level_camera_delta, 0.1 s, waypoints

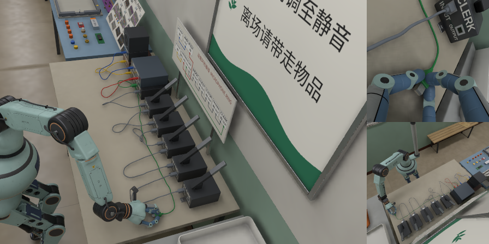R 61 1337 842, 77 54 33, 59 -43 -68, 7, tips 0 -14 145, 4 2 142, -13 10 145. Base. Camera 1358, 9 69 72, 99 -13 0

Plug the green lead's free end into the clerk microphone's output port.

R481484496500501500493t500507497i498499499m508491495 B500500500
